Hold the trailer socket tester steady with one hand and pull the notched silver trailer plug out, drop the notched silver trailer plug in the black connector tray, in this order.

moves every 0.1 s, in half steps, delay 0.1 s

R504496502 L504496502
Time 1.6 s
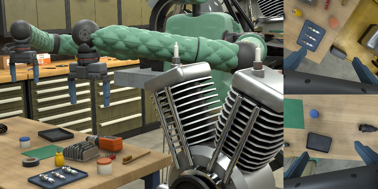C510 R373562709500600500410500543110e384528834 L457562583500600500590500457110e581530598

R509498500500504500500 L504500506500498500500
R517504497500510500500 L505504513502494501500
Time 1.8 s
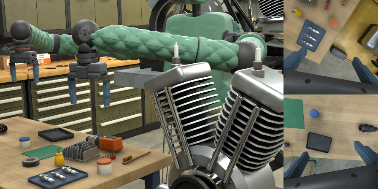C510 R373562709500600500410500544110e384528834 L457562583500600500590500457110e581530598

R529512492501520498500 L506510525504490502500
R539518488500528496500 L507512535506486501500
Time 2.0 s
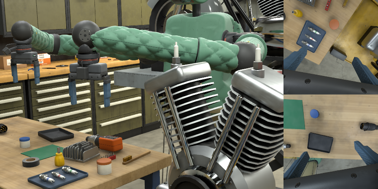C510 R375563709500600500412500548110e384528833 L457563584500600501591500459110e581531598

R549524486500534496500 L508518546508482502500
R552524485500538496500 L508522555510476503500
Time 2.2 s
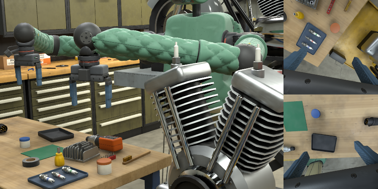C510 R379565707502600500418502557110e384530832 L457565588500600503593501464110e582532597

R553524484501538494500 L510526561512474503500
R554526484501538494500 L509528563513474502500
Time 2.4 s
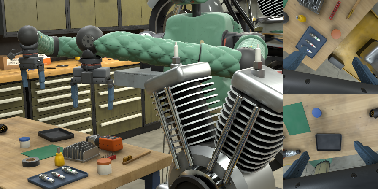C510 R384568705504600500427503568110e383531831 L458568594498600506596504473110e584535597

R554526484500538496500 L508526560511476501500
R553526484500538496500 L508530560513476502500
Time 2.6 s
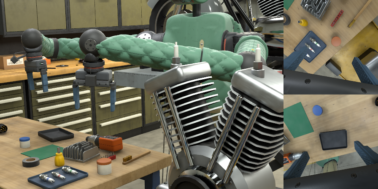C510 R389571704506600500437504577110e382533829 L459570600497599510598505482110e585539597

R552526481501538494500 L509532558513474502500
R498496499500496500500 L502498496500500500500
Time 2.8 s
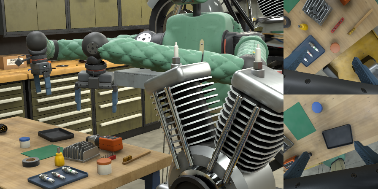C510 R395574702507600499448505586110e382536828 L459572605496599512599506487110e586542597

L501498498
hold
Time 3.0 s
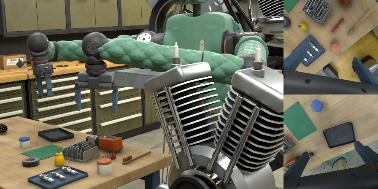C510 R393573703507600499445505584110e381537826 L459572605496599512599506487110e586542597

hold
hold
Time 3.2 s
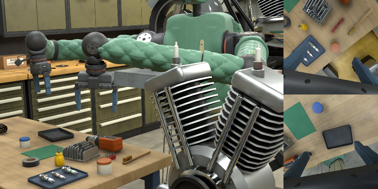C510 R393573703507600499444505583110e382536827 L459572605496599512599506487110e586542597

L502498501
Le490488502
Le496474500
Le496470500
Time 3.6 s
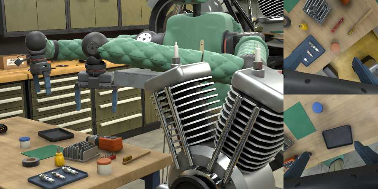C510 R393573702507600499444505583110e382536827 L459573605496599512599506487110e586541597

hold
L506490505
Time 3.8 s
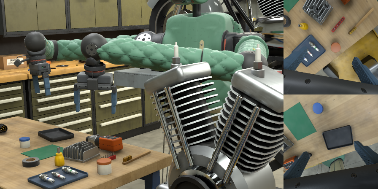C510 R392574702507600499444505583110e382535828 L458573604496599512599506487110e587538596

hold
hold
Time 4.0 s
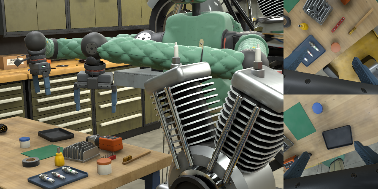C510 R393573702507600499444505583110e382534829 L459572605496599512599506487110e587536596

R509502495500508500500 L504496511502496501500
R520508492501516498500 L505494522504492502500
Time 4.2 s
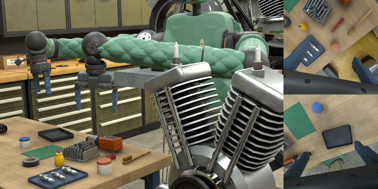C510 R393573703507600499444505583110e382534828 L459572605496599512599506487110e587537596

R534516490501524498500 L507488539504488500500
R544520488500532496500 L509484554506484501500
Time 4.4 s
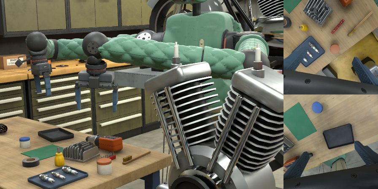C510 R394574702507600499449505586110e382535827 L459572607495599513599506490110e588537596

R552524485500536496500 L510482570510478503500
R554524482500538496500 L510484579512474503500
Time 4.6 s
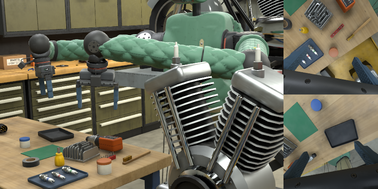C510 R398577700509600498458505591110e381537826 L460571612494599514600506495110e588537596

R554526482500538496500 L511488581513474502500
R554526482501540494500 L510494583513474502500
